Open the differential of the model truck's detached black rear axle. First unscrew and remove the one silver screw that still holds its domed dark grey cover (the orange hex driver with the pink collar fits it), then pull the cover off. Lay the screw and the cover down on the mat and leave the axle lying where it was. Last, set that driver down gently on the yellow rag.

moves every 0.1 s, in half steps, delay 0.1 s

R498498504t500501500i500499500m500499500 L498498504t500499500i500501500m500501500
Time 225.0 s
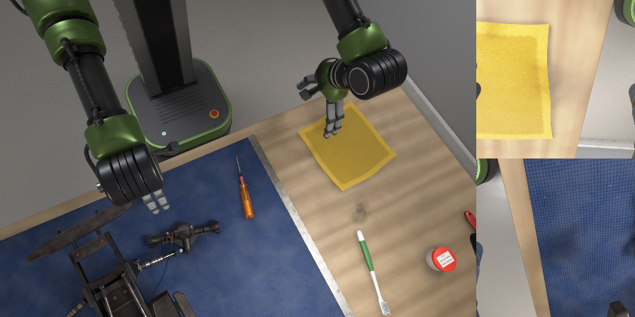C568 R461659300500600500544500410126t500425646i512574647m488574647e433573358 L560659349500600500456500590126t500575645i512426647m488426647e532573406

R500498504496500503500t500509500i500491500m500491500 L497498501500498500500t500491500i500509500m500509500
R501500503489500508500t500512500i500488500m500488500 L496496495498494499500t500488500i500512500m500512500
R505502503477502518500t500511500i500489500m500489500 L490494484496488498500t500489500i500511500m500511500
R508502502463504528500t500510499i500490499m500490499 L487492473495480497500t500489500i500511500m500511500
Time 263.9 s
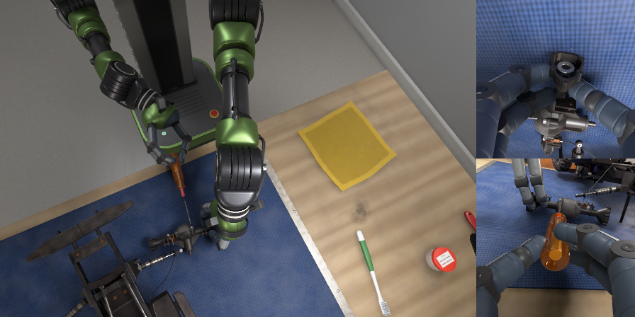C568 R473666315534512407410475464008t500485645i512507645m488513645e394665434 L496672277468595501531512406010t500519644i512490646m488494646e505611379

hold
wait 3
R502496501
hold
R503494499
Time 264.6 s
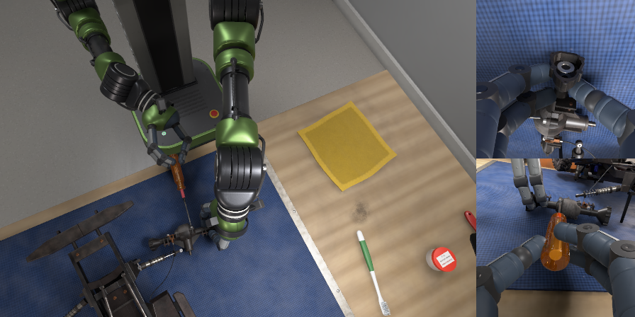C568 R473666314534512407410475464008t500485645i512507645m488513645e394665433 L496672277468595501531512406010t500519644i512490646m488494646e505611379

R503494499
hold
hold
hold
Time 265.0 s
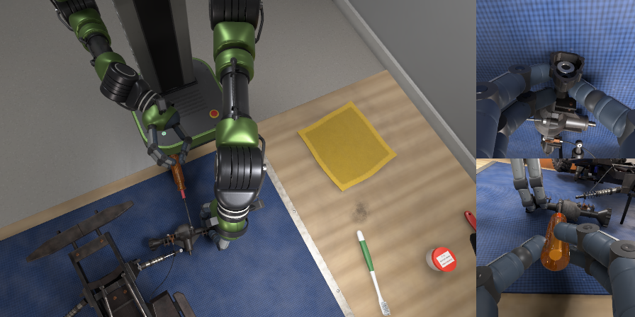C568 R473665313534512407410475464008t500485645i512507645m488513645e394665433 L496672277468595501531512406010t500519644i512490646m488494646e505611379

Lt500478491i500526485m500519490
hold
R500498500
Lt500477490
R501498498
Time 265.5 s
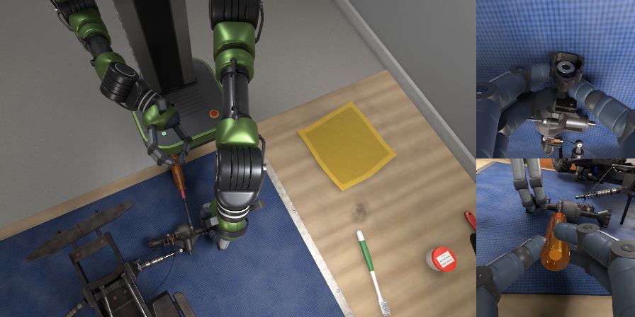C568 R473665313534512407410475464008t500485645i512507645m488513645e394665433 L496672277468595501531512406010t500520644i512490646m488495646e505611379

hold
R502500501 Lt500474488i500528483m500521488
Lt500475489i500527484m500520489
Lt500472486i500530481m500522487
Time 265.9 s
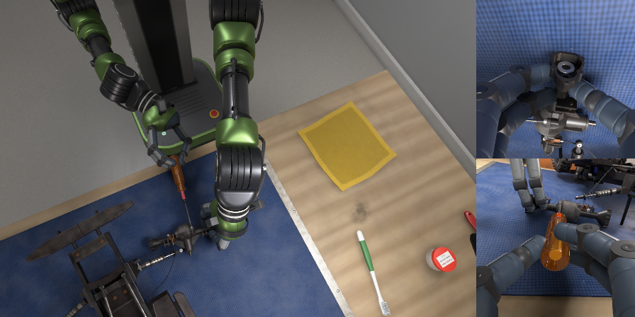C568 R473665313534512407410475464008t500485645i512507645m488513645e395666432 L496672277468595501531512406010t500520644i512490646m488495646e505611379

Lt500468483i500532479m500525485
Rt500526487i500484492m500476487 Lt500467482i500533478m500526484
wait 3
R501498503499500497500
R501498503502502492500
R502500501505502482500
R502500501509504469500
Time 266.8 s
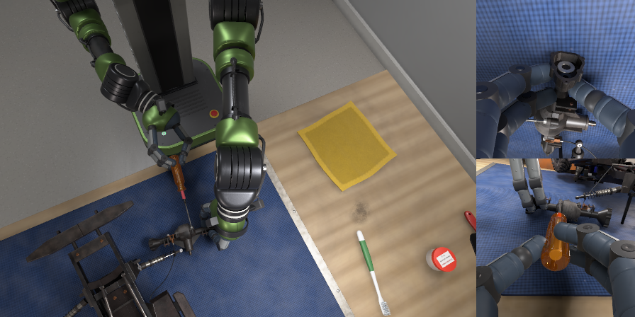C568 R473665313534511407409478464008t500485645i512507645m488513645e394666433 L496672277468595501531512406010t500519644i512490646m488495645e505611379

R502500501513506457500
R502498501514508451500
R503498499516508447500
R500498500516508447500
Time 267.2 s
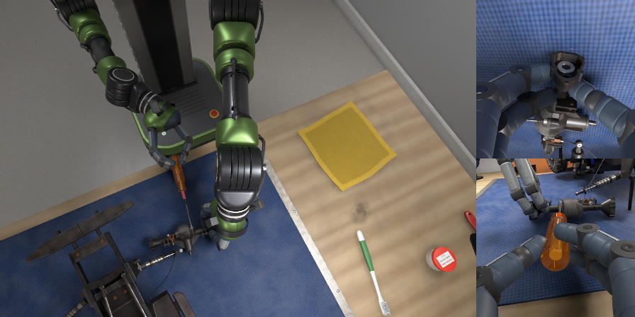C568 R474665313534511406406498466008t500485645i512507645m488513645e394665433 L496672277468595501531512406010t500519644i512490646m488495645e505611379

R500498500514506451500
R498500499512506459500t500529484i500481490m500473485
R500500500509504471500t500532481i500478488m500470483
R500500500t500535478i500475486m500468481
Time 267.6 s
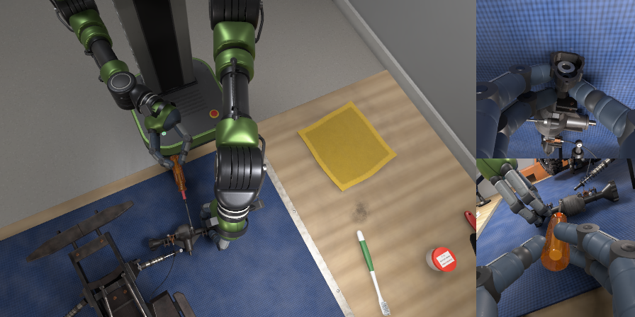C568 R474665313533510406409529471008t500485645i512507645m488513645e393665434 L496672277468595501531512406010t500519644i512490645m488495645e505611379

hold
R502498501501500498500
hold
hold
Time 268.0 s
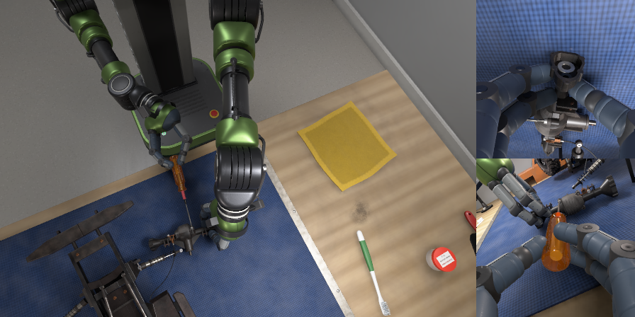C568 R473666313532510406410534473008t500486645i512507645m488513645e393665434 L496672277468595501531512406010t500519644i512490645m488495645e505611379

Li500533477
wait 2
R501498503
hold
R498498504
Rt500530483i500479489m500471484
